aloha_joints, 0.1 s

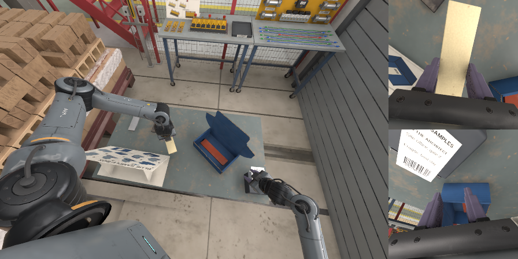R joints 29 31 -44 91 -61 -34 22, 501 -95 133, 26 41 -87, -97 13 -22, 40. L joints 65 66 -100 110 -65 -35 13, 371 400 133, 13 23 -97, 87 -48 0, 49. Torso joints 628. Base. Head 41 62. Camera 208 42 893, 35 31 -88, 66 -75 0
[1.129, 1.153, -1.745, 1.926, -1.133, -0.618, 0.219, 0.53, 0.508, 0.537, -0.765, 1.583, -1.056, -0.590, 0.386, 0.43, 0.628, 0.000, 0.000, 0.000, 0.720, 1.081]

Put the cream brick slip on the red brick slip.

[1.160, 0.946, -1.728, 1.862, -1.294, -0.601, 0.511, 0.42, 0.508, 0.537, -0.764, 1.585, -1.059, -0.590, 0.388, 0.43, 0.628, 0.000, 0.000, 0.000, 0.720, 1.081]
